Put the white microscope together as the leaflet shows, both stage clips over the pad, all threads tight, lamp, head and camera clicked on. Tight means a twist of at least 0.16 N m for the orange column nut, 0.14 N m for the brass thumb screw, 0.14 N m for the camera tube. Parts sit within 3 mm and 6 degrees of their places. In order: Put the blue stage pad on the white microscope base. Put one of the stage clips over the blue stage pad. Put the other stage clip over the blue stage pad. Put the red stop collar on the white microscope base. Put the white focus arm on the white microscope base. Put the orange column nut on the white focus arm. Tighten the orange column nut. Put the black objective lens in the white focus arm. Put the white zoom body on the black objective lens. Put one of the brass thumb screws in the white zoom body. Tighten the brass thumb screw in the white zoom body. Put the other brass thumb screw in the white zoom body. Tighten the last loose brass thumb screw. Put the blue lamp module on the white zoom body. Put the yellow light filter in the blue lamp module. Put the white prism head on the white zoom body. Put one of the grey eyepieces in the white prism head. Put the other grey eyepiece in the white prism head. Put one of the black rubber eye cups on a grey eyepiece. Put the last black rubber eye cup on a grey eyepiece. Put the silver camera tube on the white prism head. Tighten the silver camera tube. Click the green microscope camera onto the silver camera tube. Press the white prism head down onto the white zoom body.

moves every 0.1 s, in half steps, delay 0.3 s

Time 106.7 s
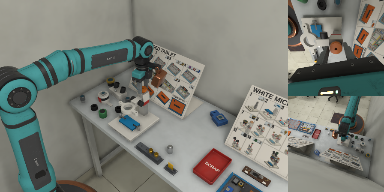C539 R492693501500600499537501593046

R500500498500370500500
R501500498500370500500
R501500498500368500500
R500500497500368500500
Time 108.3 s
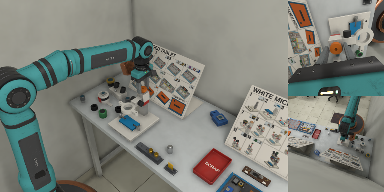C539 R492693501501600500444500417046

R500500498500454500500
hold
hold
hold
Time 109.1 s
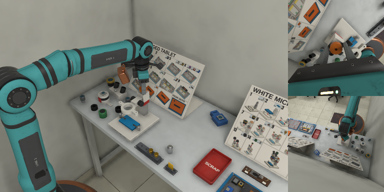C539 R492693501500600500513500401046

hold
R500500498500500500497
hold
R500500498502500500497
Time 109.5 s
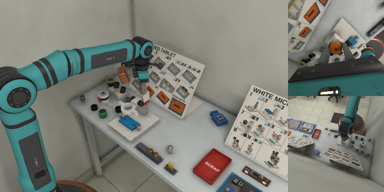C539 R492693501500600500513500401040

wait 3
R498498498500516500500
R498498498500536500500
R498498496500568500500
R498498496502596500500
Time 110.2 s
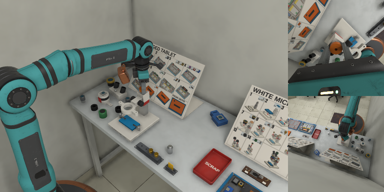C539 R492693501500600500513500401037

R498498496502614500500
R499498496500622500500
R499498496500624500500
R500498496500624500500
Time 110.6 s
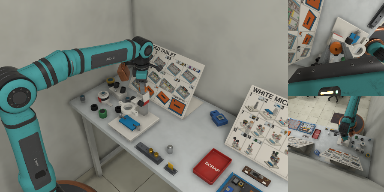C539 R492693501500600500482500402037

R500498497502624499500
R500498497501624498500
R499498497501626498500
R499498497500626500500
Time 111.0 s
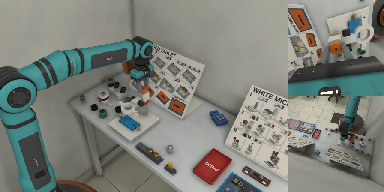C539 R492693501500600500422500437037

R498498498500624500500
R500498498500624498500
R500498498500624498500
R499498498502624499500
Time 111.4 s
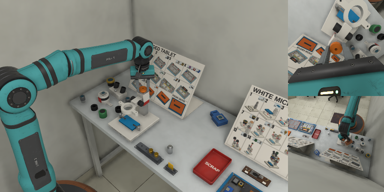C539 R492693501500600500400500504037

R499498498502624499500
R500496497501624499500
R500496497500626500500
R501496498500626500500
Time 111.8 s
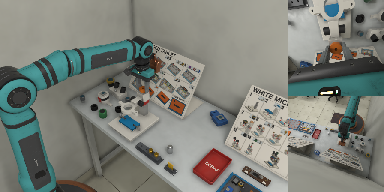C539 R492693501500600500434500575037

R501496498500626500500
R500496498500624500500
R502496498500624500500
R501496498500624500500
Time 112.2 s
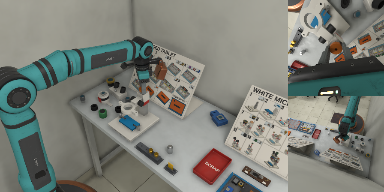C539 R492693501500600500500500600037

R500496496500624500500
R499496496500624500500
R500496497500624500500
R501496496500624500500
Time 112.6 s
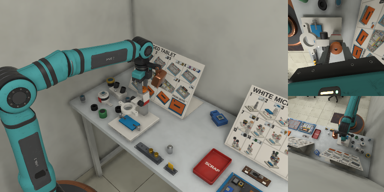C539 R492693501500600500566500575037

R500496496500626500500
R499496496500622500500
R498496496500602500500
R499496496500574500500
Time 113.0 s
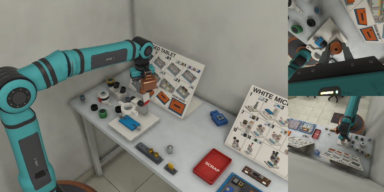C539 R492693501500600500599500514037

R499496496500544500500
hold
hold
hold
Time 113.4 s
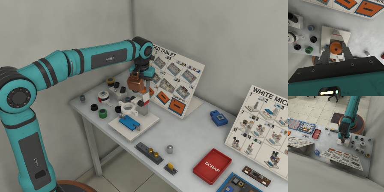C539 R492693501500600500591500459037

hold
R497496495500498500509
hold
hold
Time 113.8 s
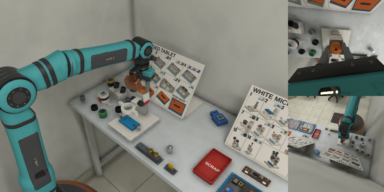C539 R492693501500600500589500454037

hold
R501500497500484500500
R501500497500462500500
R501498497500428500500
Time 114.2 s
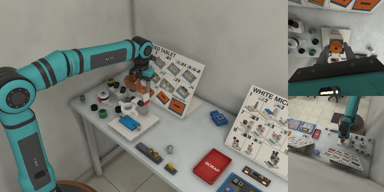C539 R491692501500600500589500454046

R501500497500400500500
R499498498500380500500
R499500496500372500500
R500498498500368500500
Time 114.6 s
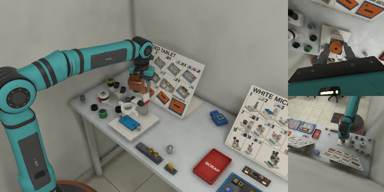C539 R491692501500600500599500486046

R501498496500368500500
R501498498500368500500
R500498497500368500500
R500500497500370500500
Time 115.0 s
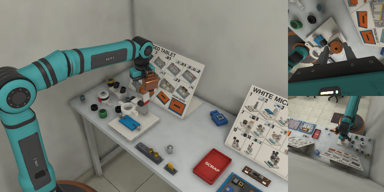C539 R492692501500600500582500557046

R499500496500370500500
R498500496500370500500
R499498496502368500500
R500498498502368500500
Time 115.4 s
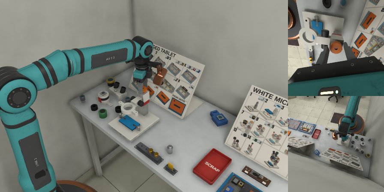C539 R492692501500600499520501598046

R501500496502368500500
R501500498500368500500
R499500497500368500500
R500500497500370500500
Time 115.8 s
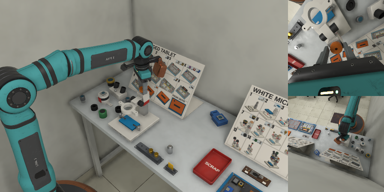C539 R492692501500600500455500590046

R500500497500370500500
R499500498501370502500
R499500498501368502500
R500498498500368502500
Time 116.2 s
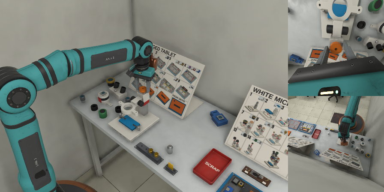C539 R492693501501600499406501534046

R500498496500368500500
R499498496500368500500
R500500496500368500500
R500500497500370500500
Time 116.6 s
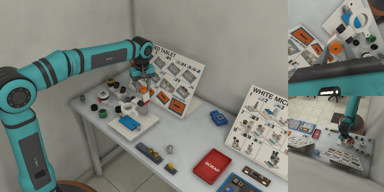C539 R492693501500600500412500452046

R502500499500374500500
R501498497500394500500
R499498498500420500500
R500498498500454500500
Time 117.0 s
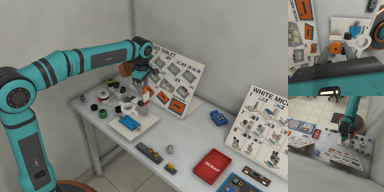C539 R492693501501600500469500405046

R500500498
hold
hold
hold
